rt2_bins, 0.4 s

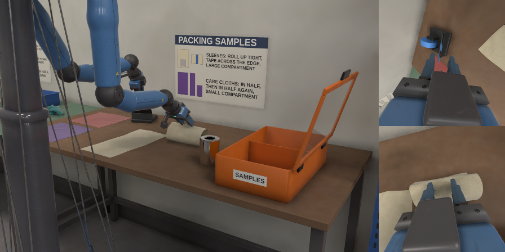R 565 -219 100, 77 0 -64, 0 -100 0, 43. L 653 136 181, 53 21 -82, -76 -30 -57, 34. Base. Camera -868 -1178 560, 80 53 -27, 55 -83 0

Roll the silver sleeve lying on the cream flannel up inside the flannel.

0 153 128 124 128 128 128 138 128 128 128 128 128 128 163 128 128 128
